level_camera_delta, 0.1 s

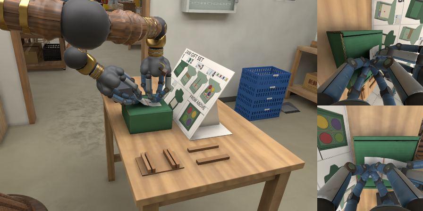R 2 396 934, 3 100 1, -89 2 46, 9, tips 0 -14 178, 14 0 179, 0 14 179, -14 0 179. L -75 389 911, 75 62 24, 21 -56 80, 4, tips 0 12 178, 12 0 178, 0 -12 179, -12 0 179. Base. Camera 505, 2 42 91, 100 -4 0

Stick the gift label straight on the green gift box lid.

R501504501500500500501t500500500i500500500m500500500r500500500 L500500500500500500496t500497499i497500498m500504498r505500498 B500500500
